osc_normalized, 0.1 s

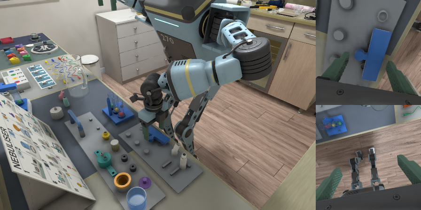R 396 -136 434, 0 0 -100, 0 -100 0, 110. L 478 295 50, -1 1 -100, -99 -14 1, 73. Base. Camera 835 755 613, -51 -62 -60, -78 63 0

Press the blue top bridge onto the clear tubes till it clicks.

[0.000, 0.000, 0.000, 0.000, 0.000, 0.000, -1.00, -0.002, -0.001, -0.049, 0.000, 0.000, 0.000, -0.34, 0.000, 0.000, 0.000]
